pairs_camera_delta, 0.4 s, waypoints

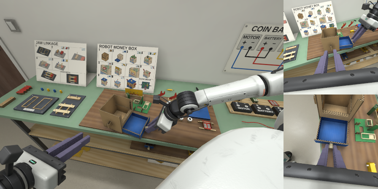R 36 163 609, -45 53 71, 40 -59 70, 17. L -204 152 435, 34 -17 92, 92 25 -29, 20. Base. Head -39 40. Camera 557, 0 -77 -64

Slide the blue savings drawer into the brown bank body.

R: position x=-40 y=-13 z=+15 rotation rx=+0.1 ry=+0.0 rz=+0.0 grip=-17 | L: position x=+0 y=+0 z=+0 rotation rx=-0.1 ry=+0.0 rz=-0.6 | base forward=+0 left=+0 turn_left=+0.0
